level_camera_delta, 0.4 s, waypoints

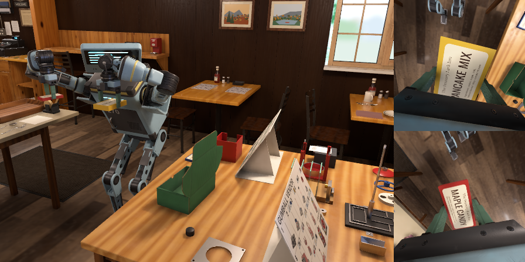R -790 416 1688, 0 100 1, 76 1 -65, 57. L -428 417 1534, 0 100 0, 90 0 -43, 94. Base. Camera 759, 0 34 94, 100 -1 0

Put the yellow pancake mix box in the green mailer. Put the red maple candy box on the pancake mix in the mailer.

R500500500500500500487 L500499500500500500487 B620498591
